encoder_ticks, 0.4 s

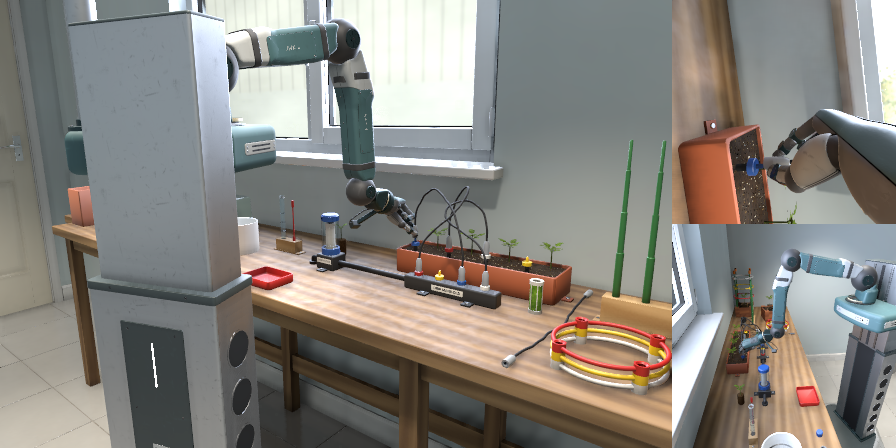R joints 27 72 104 -60 -42, 581 -277 121, 28 -60 -75, 96 12 27, 0, tips 17 37 123, 21 59 126, 7 45 63. Torso joints 793. Base. Camera -791 -602 459, 90 37 -22, 37 -93 -2
2354,2864,3235,1364,1568,0,17,37,123,21,59,126,7,45,63,793,0,0,2048

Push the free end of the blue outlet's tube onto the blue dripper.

2354,2881,3224,1363,1569,0,20,54,117,20,36,116,7,45,63,792,0,0,2048
